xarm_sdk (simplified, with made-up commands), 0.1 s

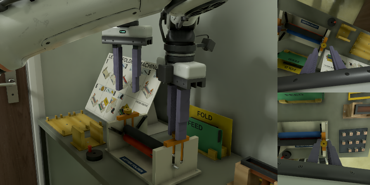R 524 -238 867, 0 0 -100, -37 -93 0, 21. L 567 -36 932, 0 0 -100, -31 95 0, 39. Base. Camera -12 -613 1140, 71 65 -27, 68 -74 0
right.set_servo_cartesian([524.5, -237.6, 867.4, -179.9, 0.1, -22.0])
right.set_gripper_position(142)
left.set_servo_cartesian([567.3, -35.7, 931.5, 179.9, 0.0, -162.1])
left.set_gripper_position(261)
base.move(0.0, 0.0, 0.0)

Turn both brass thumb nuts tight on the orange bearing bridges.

right.set_servo_cartesian([524.5, -237.6, 867.3, -179.9, 0.2, -22.0])
right.set_gripper_position(87)
left.set_servo_cartesian([567.3, -35.7, 912.5, 179.9, 0.0, -162.1])
